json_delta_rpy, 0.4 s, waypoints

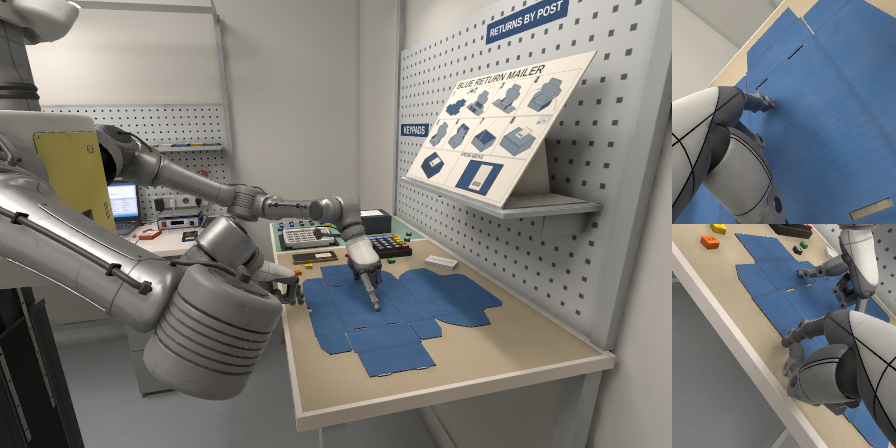R 466 -17 17, 0 0 -100, 91 41 0, 0, tips 27 86 102, 31 119 131, 5 44 70, -11 40 64. L 697 49 1, 17 3 -98, -14 99 0, 104, tips 6 33 122, 29 -141 119, 6 -44 69, -11 -41 63. Base. Camera 453 -728 425, 20 94 -28, 98 -21 -2

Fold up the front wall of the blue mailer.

{"right": {"position": {"x": 13.7, "y": -0.7, "z": -12.6}, "rotation": {"roll": 0.0, "pitch": 0.1, "yaw": 0.0}, "thumb": {"thumb_x": -0.5, "thumb_y": 0.1, "thumb_z": 0.0}, "index": {"index_x": 0.0, "index_y": -0.2, "index_z": 0.1}, "middle": {"middle_x": 0.2, "middle_y": -0.4, "middle_z": -0.1}, "ring": {"ring_x": 0.0, "ring_y": -0.6, "ring_z": 0.4}}, "left": {"position": {"x": -1.4, "y": 0.6, "z": -15.0}, "rotation": {"roll": 1.4, "pitch": 0.6, "yaw": -0.8}, "grip": 0.90, "thumb": {"thumb_x": 0.9, "thumb_y": -4.9, "thumb_z": 3.2}, "index": {"index_x": 6.1, "index_y": 7.5, "index_z": 4.8}, "middle": {"middle_x": 0.0, "middle_y": 0.2, "middle_z": 0.4}, "ring": {"ring_x": -0.1, "ring_y": -0.1, "ring_z": 0.4}}}
